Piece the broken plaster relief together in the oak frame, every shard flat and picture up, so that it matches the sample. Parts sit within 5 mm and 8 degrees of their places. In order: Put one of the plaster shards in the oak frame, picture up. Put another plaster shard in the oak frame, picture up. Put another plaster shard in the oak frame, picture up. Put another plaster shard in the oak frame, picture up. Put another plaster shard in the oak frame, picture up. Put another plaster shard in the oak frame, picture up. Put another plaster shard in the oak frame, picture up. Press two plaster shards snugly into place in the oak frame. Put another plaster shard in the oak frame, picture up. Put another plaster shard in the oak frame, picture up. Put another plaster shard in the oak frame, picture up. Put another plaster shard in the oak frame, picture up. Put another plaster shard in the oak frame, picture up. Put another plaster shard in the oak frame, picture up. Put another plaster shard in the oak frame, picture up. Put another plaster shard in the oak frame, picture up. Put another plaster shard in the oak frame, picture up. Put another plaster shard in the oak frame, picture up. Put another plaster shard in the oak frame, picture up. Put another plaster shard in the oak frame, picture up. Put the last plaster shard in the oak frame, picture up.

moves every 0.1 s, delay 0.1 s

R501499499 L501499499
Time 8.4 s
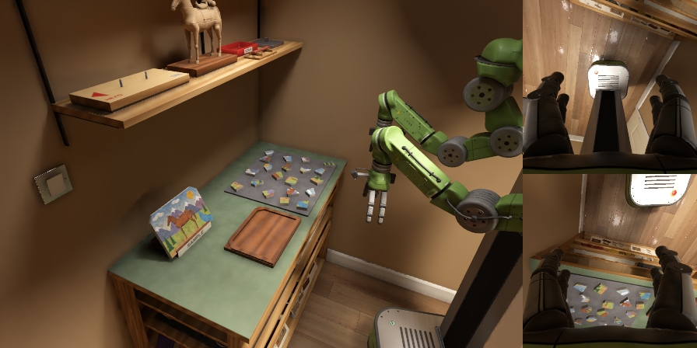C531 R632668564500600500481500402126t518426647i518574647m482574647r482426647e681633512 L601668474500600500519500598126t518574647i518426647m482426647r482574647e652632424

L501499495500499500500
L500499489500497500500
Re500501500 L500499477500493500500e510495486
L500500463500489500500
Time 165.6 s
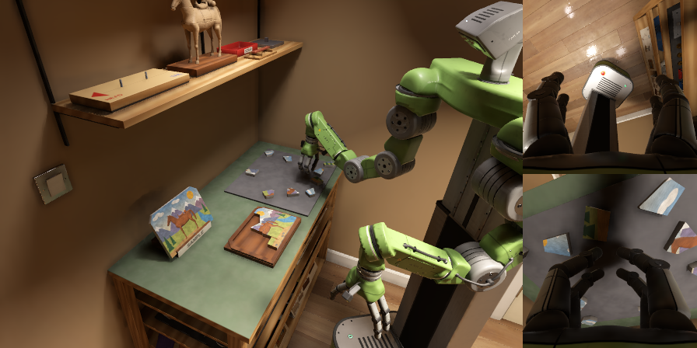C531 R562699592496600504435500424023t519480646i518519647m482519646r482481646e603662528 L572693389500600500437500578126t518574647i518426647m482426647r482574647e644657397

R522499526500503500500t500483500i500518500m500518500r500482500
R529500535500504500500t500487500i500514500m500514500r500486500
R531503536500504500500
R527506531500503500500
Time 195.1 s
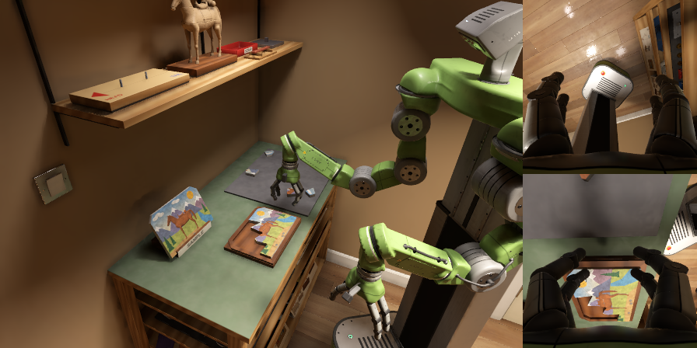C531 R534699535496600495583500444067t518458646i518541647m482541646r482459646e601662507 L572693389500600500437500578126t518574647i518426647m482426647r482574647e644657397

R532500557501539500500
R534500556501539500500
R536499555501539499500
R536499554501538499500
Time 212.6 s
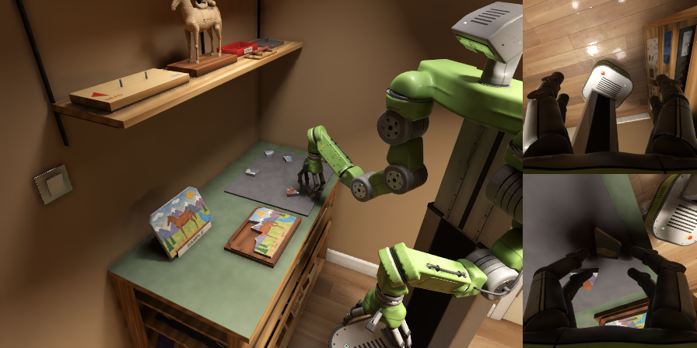C531 R561706560496600496559499419057t518463646i518537646m482536647r482464647e604664499 L578693372500600500426500567126t518574647i518426647m482426647r482574647e648657391

R501501499
hold
R500501500
R500500500
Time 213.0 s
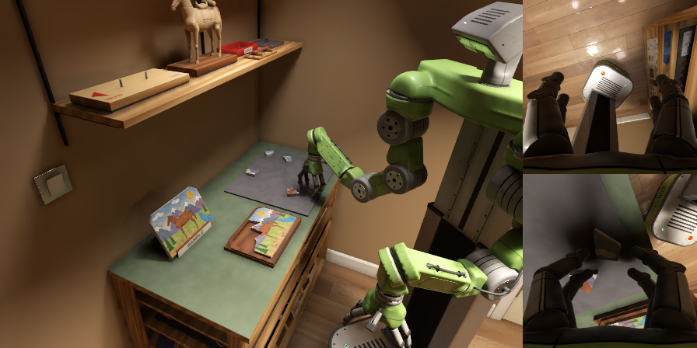C531 R561707559496600497559500419057t518463646i518537646m482536647r482464647e604665499 L578693372500600500426500567126t518574647i518426647m482426647r482574647e648657391

hold
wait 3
R501500499
R501500498
hold
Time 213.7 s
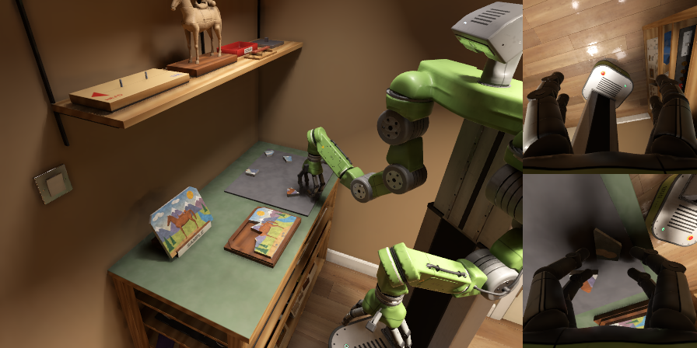C531 R561707559496600497559500419057t518463646i518537646m482536647r482464647e604665499 L578693372500600500426500567126t518574647i518426647m482426647r482574647e648657391

hold
hold
R501503500t500505500i500495500m500494500r500506500
R501507501t500511500i500489500m500489500r500511500
R501508500t500512500i500488500m500488500r500512500
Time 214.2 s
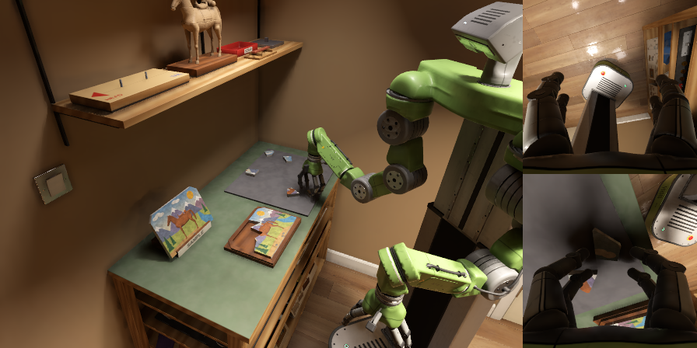C531 R561708559496600497559500419053t518466646i518535646m482534647r482466647e604666499 L578693372500600500426500567126t518574647i518426647m482426647r482574647e648657391

R501506500t500512500i500488500m500487500r500512500
R501503500t500512500i500488500m500487500r500513500
Rt500510500i500489500m500494500r500506500
Rt500505500i500495500m500494500r500506500
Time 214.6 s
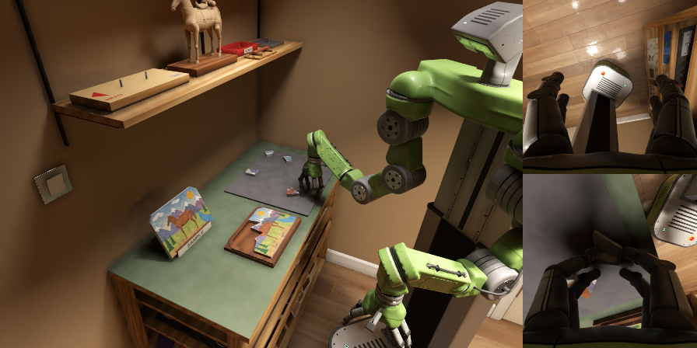C531 R561710560496600497559500419027t518480647i518522647m482519647r482481647e604666499 L578693372500600500426500567126t518574647i518426647m482426647r482574647e648657391

Rt500502499i500499499m500498499r500502499
Rt500509497i500489496m500489496r500511496
Rt500516494i500479492m500481492r500519492
R501501499t500521491i500472488m500476488r500524488
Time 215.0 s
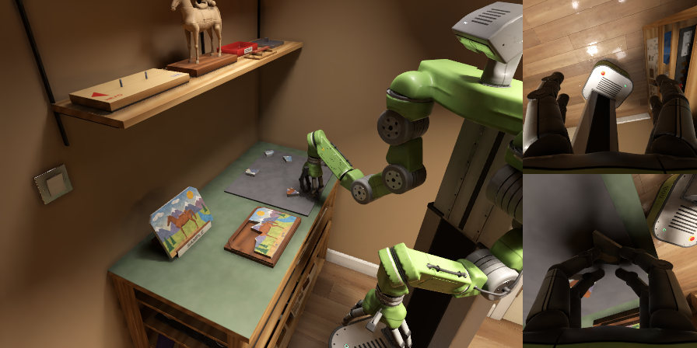C531 R561710560496600497559500419025t518480647i518521647m482512645r482488645e604666499 L578693372500600500426500567126t518574647i518426647m482426647r482574647e648657391

Rm500482491r500518491
R501500499m500486493r500514493
R501493499m500486493
R498485498
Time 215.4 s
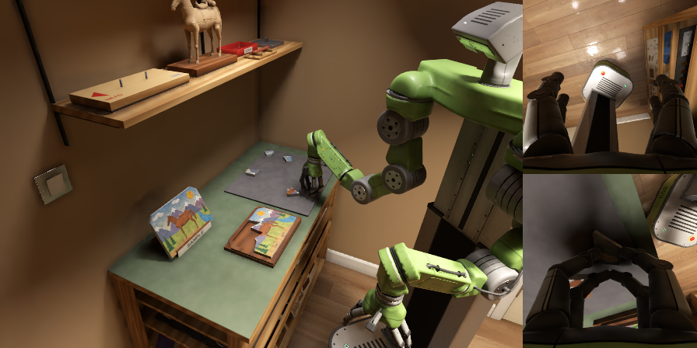C531 R561710560496600497559500419025t518480647i518522647m482505642r482494642e604666499 L578693372500600500426500567126t518574647i518426647m482426647r482574647e648657391

R486475495500504501500
R471471491500508500500
R455479487500513500500
R445492481500517500500
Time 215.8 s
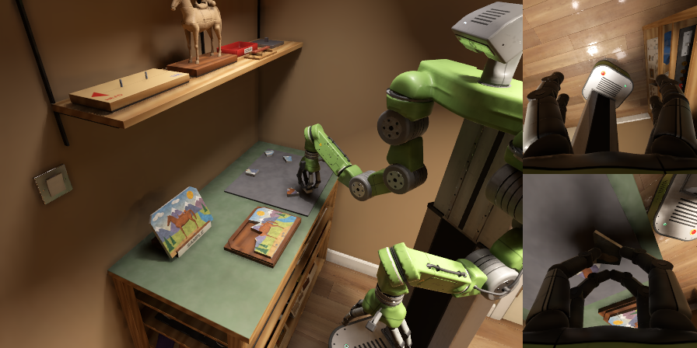C531 R552700557496600497552500414025t518481647i518522647m482505642r482494642e599662502 L578693372500600500426500567126t518574647i518426647m482426647r482574647e648657391

R445499469500518500500
R450500459500518501500
R454499453500519501500
R456498452500519501500
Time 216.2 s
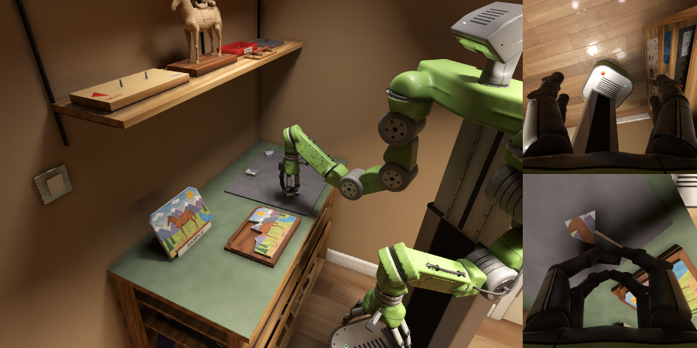C531 R530700543496600499527500404025t518481647i518522647m482505642r482494642e589664500 L578693373500600499426500567126t518574647i518426647m482426647r482574647e648657391

R457499452500519501500
R456499452499519501500
R456499452499518501500
R457499453500518501500
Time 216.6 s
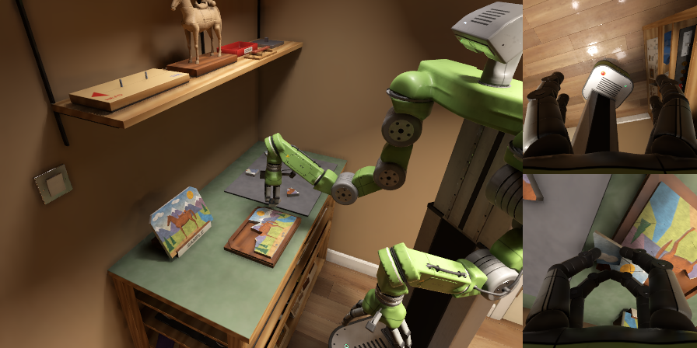C531 R511699522496600500500500400025t518481647i518522647m482505642r482494642e579665496 L578693372500600500426500567126t518574647i518426647m482426647r482574647e648657391

R462499458500516501500
R467499464499514502500
R475500472499511502500
R483501480500508501500
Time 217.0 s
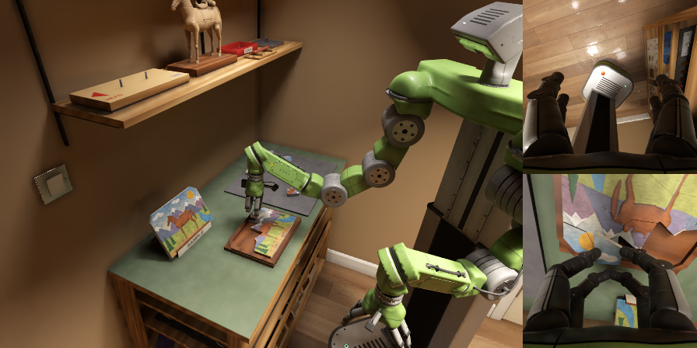C531 R495699505495600501477500403025t518481647i518522647m482505642r482494642e568663491 L578693372500600500426500567126t518574647i518426647m482426647r482574647e648657391

R490502488500504501500
R495502494499502501500
R499502498
R501503500
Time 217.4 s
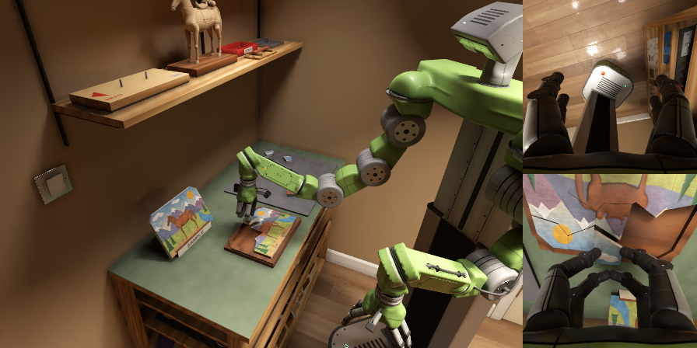C531 R491701501495600501471500404025t518481647i518522647m482505642r482494642e566662490 L578693372500600500426500567126t518574647i518426647m482426647r482574647e648657391

hold
R501501500
hold
R501500500
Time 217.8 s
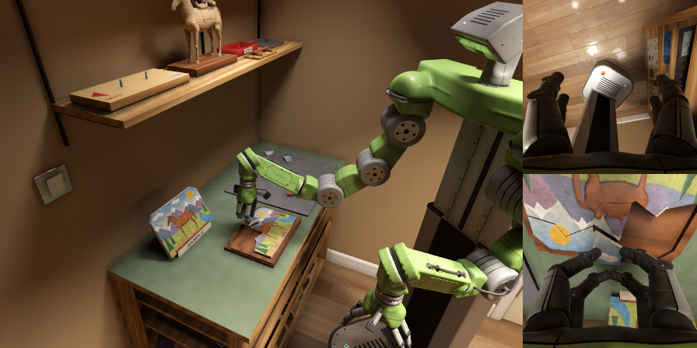C531 R491702501495600501471500404025t518481647i518522647m482505642r482494642e566663490 L578693372500600500426500567126t518574647i518426647m482426647r482574647e648657391

hold
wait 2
R501500500
R501502500
R501504500
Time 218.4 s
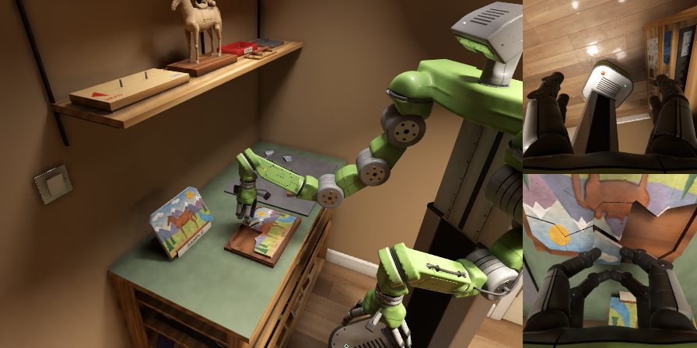C531 R490703501495600501472500404025t518481647i518522647m482505642r482494642e567663490 L578693372500600500426500567126t518574647i518426647m482426647r482574647e648657391

R501506499
R505504499
R509502500
R507501500
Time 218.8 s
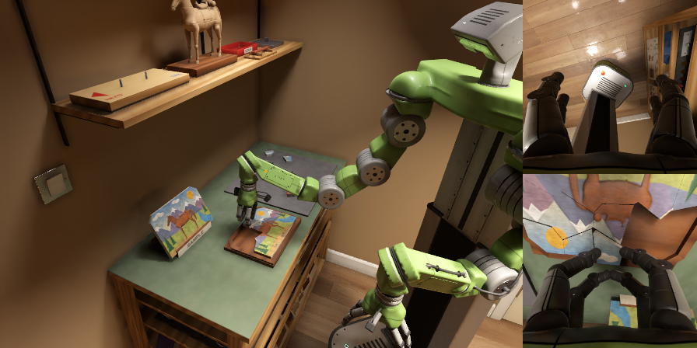C531 R492705501495600501471500404025t518481647i518522647m482505642r482494642e568665490 L578693372500600500426500567126t518574647i518426647m482426647r482574647e648657391

R503501500
R501502499
R501503500
R501503500
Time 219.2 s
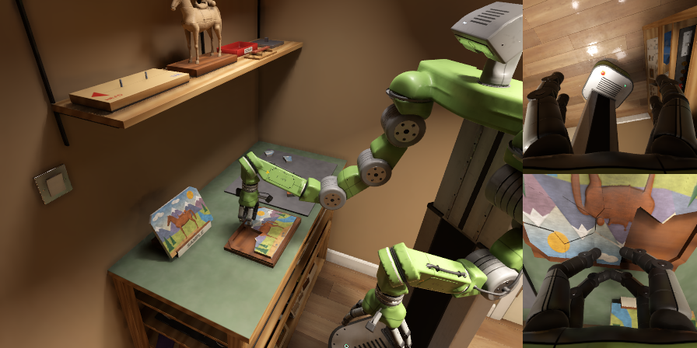C531 R492706501495600501472500404025t518481647i518522647m482505642r482494642e569665490 L578693372500600500426500567126t518574647i518426647m482426647r482574647e648657391

R501502501
R500501501
R500501502
hold
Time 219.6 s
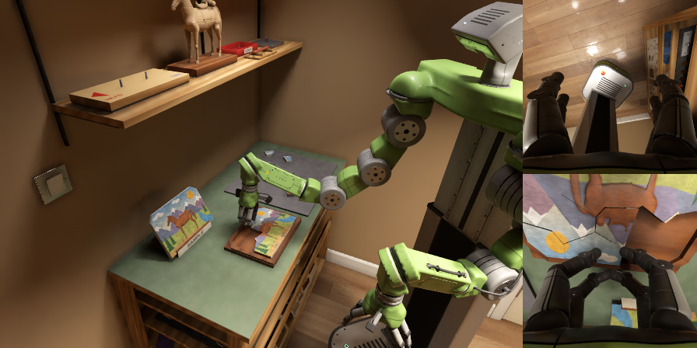C531 R492707502495600501471500404025t518481647i518522647m482505642r482494642e569665490 L578693372500600500426500567126t518574647i518426647m482426647r482574647e648657391

R501501500501500500500
hold
hold
hold
R501500500t500519492i500473488m500488493r500512493
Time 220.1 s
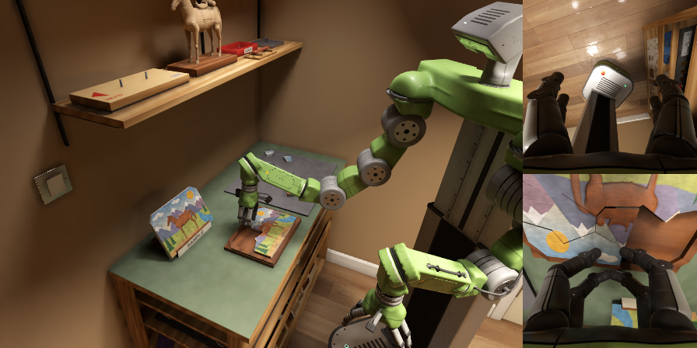C531 R492707502495600501471500404025t518481647i518522647m482505642r482494642e569665490 L578693372500600500426500567126t518574647i518426647m482426647r482574647e648657391

Rt500507496i500486494m500501499r500499499
R501499500t500489500i500507499m500523504r500478504
R501498500t500479500i500518500m500535504r500466504
R501496501t500477500i500522500m500532504r500468504
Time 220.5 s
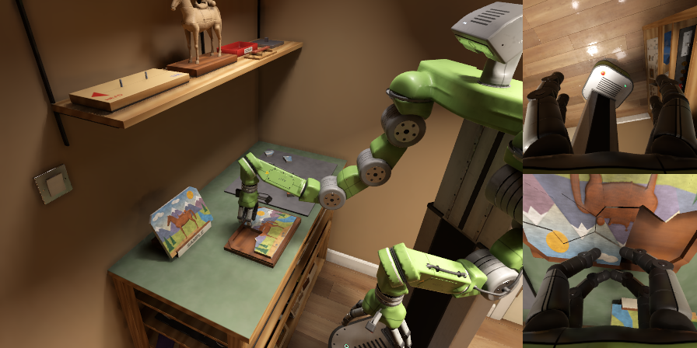C531 R492707502495600502471500404030t518477646i518523646m482514644r482485644e569665490 L578693372500600500426500567126t518574647i518426647m482426647r482574647e648657391

R502493501t500486500i500516500
R503488502500501500500t500496500i500507500
R505485505500502500500i500501500
R515485518500506500500
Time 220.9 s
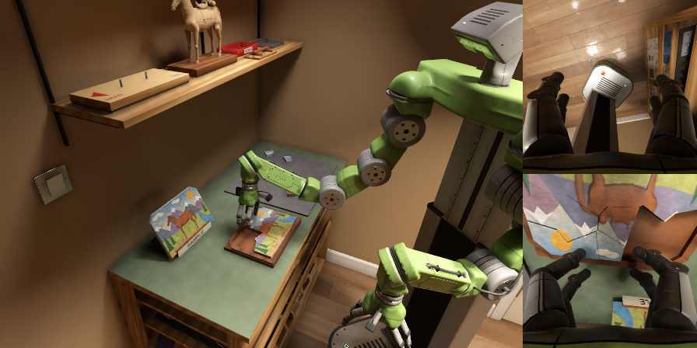C531 R493703503495600502471500404067t518459647i518542646m482540647r482460647e569664491 L578693372500600500426500567126t518574647i518426647m482426647r482574647e648657391

R526488532500510500500
R534493543500513500500
R537497549500514500500
R538499550500515499500
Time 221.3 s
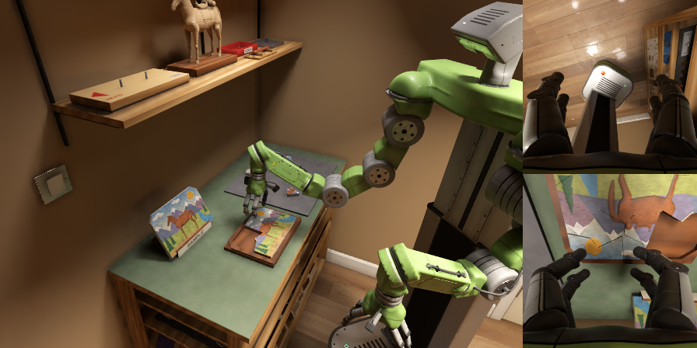C531 R503699517495600502457500410066t518459647i518541646m482540647r482459647e577666496 L578693372500600500426500567126t518574647i518426647m482426647r482574647e648657391

R539500550500515499500
R539500550500515499500
R539500550501515499500
R538500549501515499500
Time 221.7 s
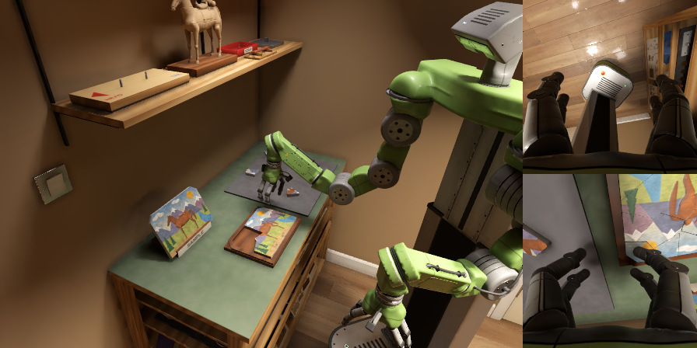C531 R519699539495600503438499422066t518459647i518541646m482540647r482459647e584667502 L578693372500600500426500567126t518574647i518426647m482426647r482574647e648657391

R537500548501515500500
R534502543501513500500
R529504536501511499500
R519509525500508499500
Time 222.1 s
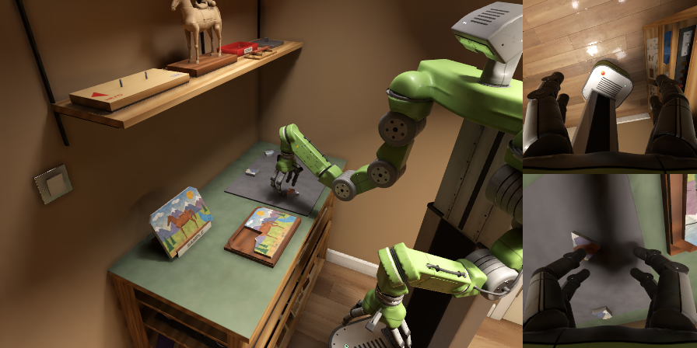C531 R534700558496600504423499436066t518459647i518541646m482540647r482459647e588667508 L578693372500600500426500567126t518574647i518426647m482426647r482574647e648657391

R511514514500505500500
R505512505
R503507501
R501504499
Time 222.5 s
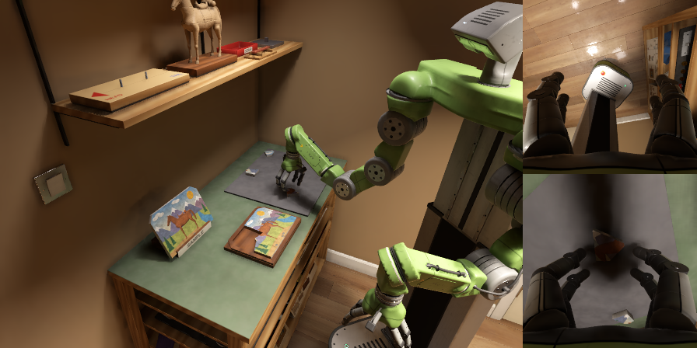C531 R538705564497600504420499441066t518459647i518541646m482540647r482459647e590669509 L578693372500600500426500567126t518574647i518426647m482426647r482574647e648657391

R501503499
R501502499
hold
hold
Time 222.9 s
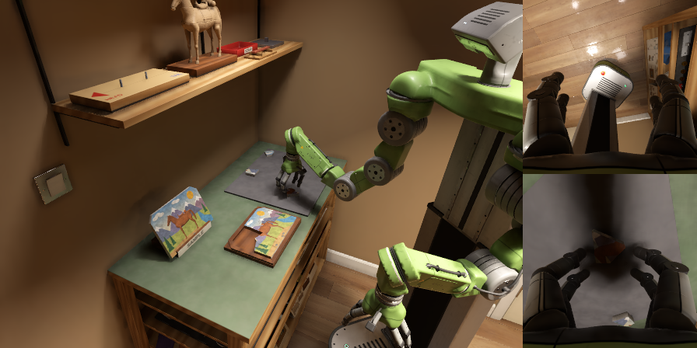C531 R538707564497600504420500441066t518459647i518541646m482540647r482459647e590670509 L578693372500600500426500567126t518574647i518426647m482426647r482574647e648657391

hold
R500503499t500506500i500494500m500494500r500506500
R500507500t500511500i500489500m500489500r500511500
R500508500t500512500i500488500m500488500r500512500
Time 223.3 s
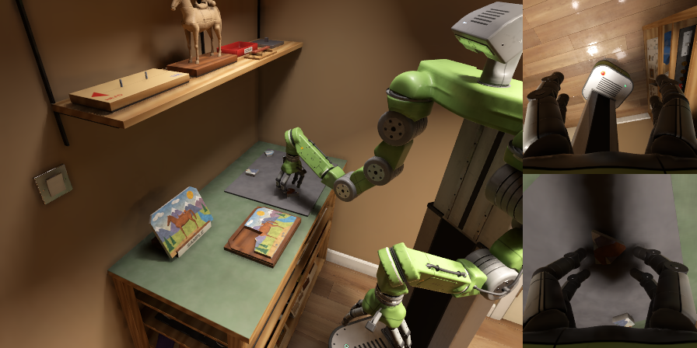C531 R537708564497600504420500440057t518464647i518537646m482536647r482463647e590670509 L578693372500600500426500567126t518574647i518426647m482426647r482574647e648657391

R501506500t500512500i500488500m500488500r500512500
R501503499t500512500i500488500m500488500r500512500
Rt500501500i500498500m500498500r500501500
Rt500506498i500492498m500494498r500506498
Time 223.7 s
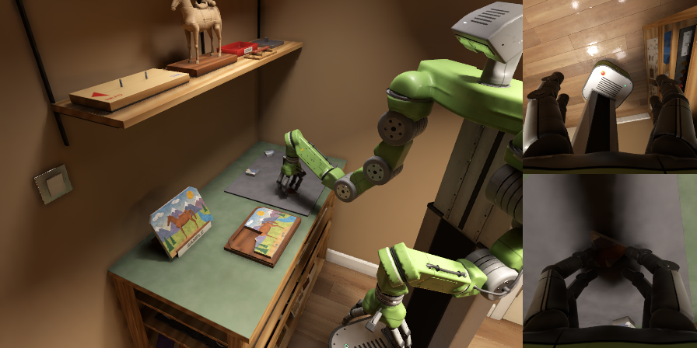C531 R538710564497600504420500441040t518473648i518529647m482523647r482476647e590671508 L578693372500600500426500567126t518574647i518426647m482426647r482574647e648657391

Rt500511497i500486497m500490497r500510497
Ri500485496m500488496r500512496
Rt500510498i500486497m500490497r500510497
Ri500485496m500494498r500506498
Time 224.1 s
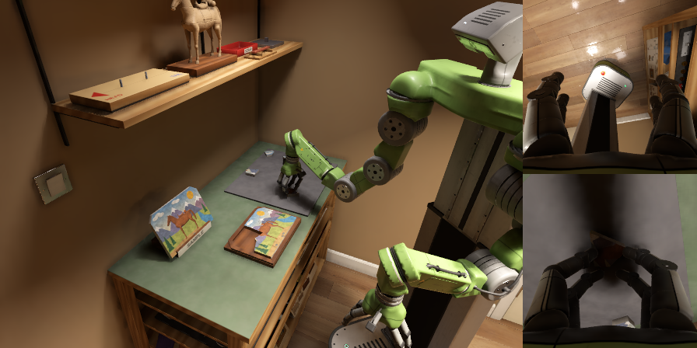C531 R537710564497600504420500440034t518476646i518526646m482513643r482486643e590671508 L578693372500600500426500567126t518574647i518426647m482426647r482574647e648657391

Rt500511497i500483496m500495499r500505499
R501500500t500512496i500482495m500496499r500504499
R501494499t501513496i500481494m500496499r500504499
R500486497501498500500t501514495i500479493m500496498r500504498
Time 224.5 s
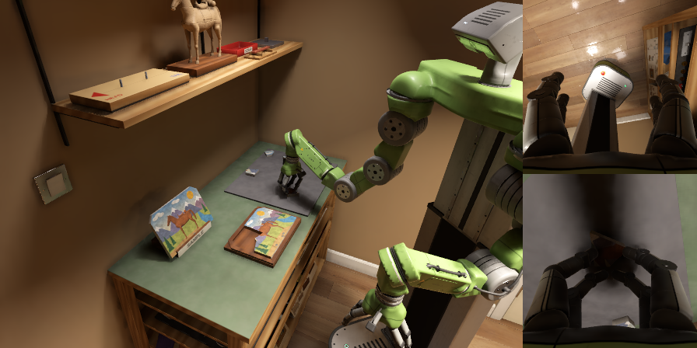C531 R537709564497600504420500441034t518476646i518526647m482508642r482491642e590670509 L578693372500600500426500567126t518574647i518426647m482426647r482574647e648657391

R495476488501490500500t500515495i500478492m500496498r500504498
R489471475500480500500t500516495i500477492m500496498r500504498
R484479463500470500500t500517494i500475491m500495498r500505498
R480491454500462499500
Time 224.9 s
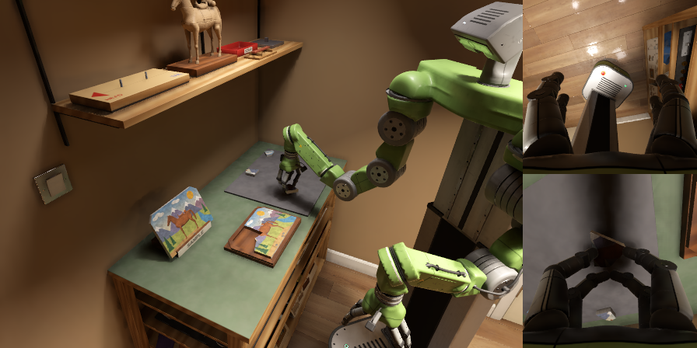C531 R533700555495600504438500421034t518476646i518526647m482506641r482493641e589668505 L578693372500600500426500567126t518574647i518426647m482426647r482574647e648657391

R477498451499459499500t500519493i500473490m500494497r500507497
R476499451499459500500i500472489m500493497r500507497
R477500451499459500500
R478500451499459500500
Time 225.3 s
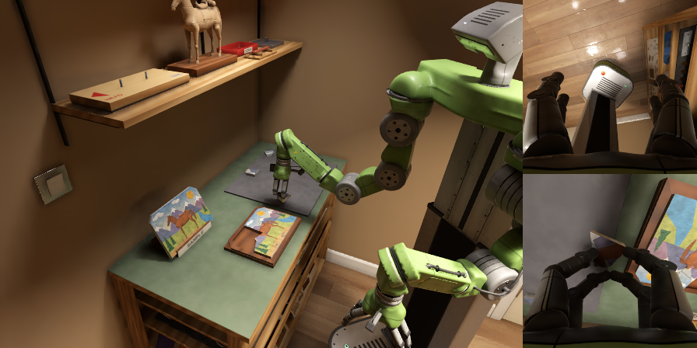C531 R523699533495600501495501400034t518476646i518526647m482506641r482494641e588666498 L578693372500600500426500567126t518574647i518426647m482426647r482574647e648657391

R478499451499459500500
R477499451499458501500
R477499451499459501500
R477499451500459500500
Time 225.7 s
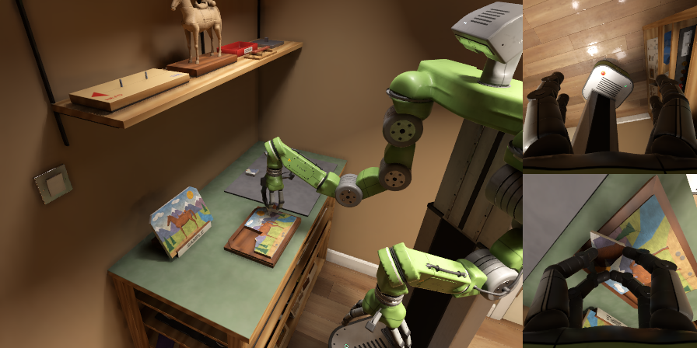C531 R513700512496600498554500416034t518476646i518526647m482506641r482494641e584664493 L578693372500600500426500567126t518574647i518426647m482426647r482574647e648657391

R477498452500459500500
R478499453499460501500
R480499458499465501500
R483499464499470501500
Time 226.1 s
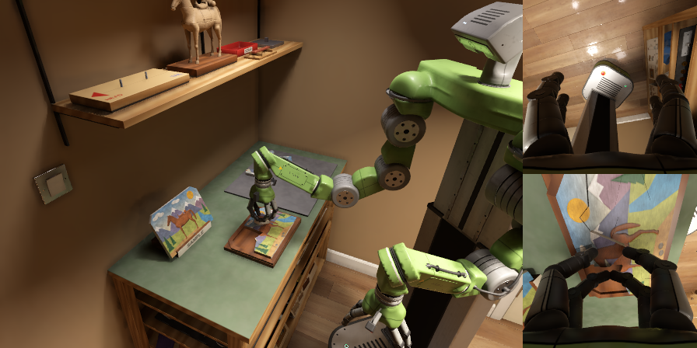C531 R503700492498600496591500459034t518476646i518526647m482506641r482494641e577661488 L578693372500600500426500567126t518574647i518426647m482426647r482574647e648657391

R487499472499476501500
R492501480500483501500
R496502488500490500500
R498502494499495500500
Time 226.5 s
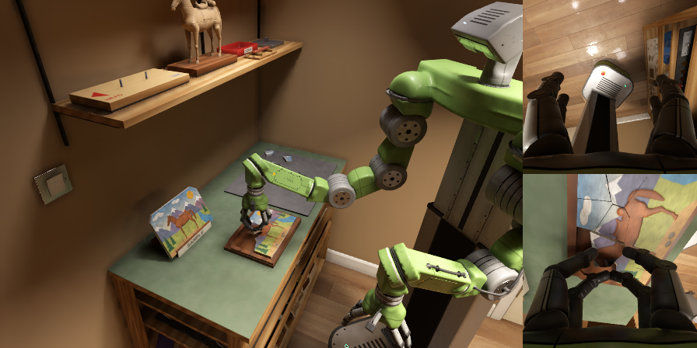C531 R499700483500600496599500485034t518476646i518526647m482506641r482494641e574659485 L578693372500600500426500567126t518574647i518426647m482426647r482574647e648657391

R499502498
R500502500
R501502500
Re505490499
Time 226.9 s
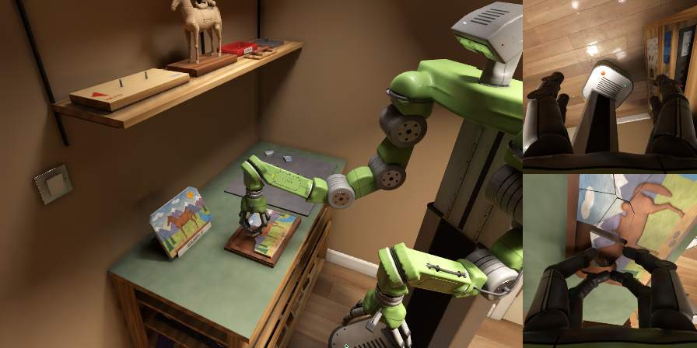C531 R499702482500600495599500487034t518476646i518526647m482506641r482494641e573660485 L578693372500600500426500567126t518574647i518426647m482426647r482574647e648657391

R501501500
hold
hold
hold
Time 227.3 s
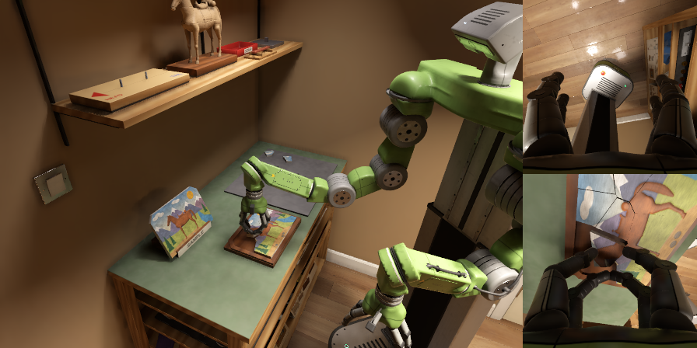C531 R499702482500600495599500486034t518476646i518526647m482506641r482494641e574658485 L578693372500600500426500567126t518574647i518426647m482426647r482574647e648657391

R501500500500499500500
R502501500500498501500
R502503500
R501506500501499500500
R500507500
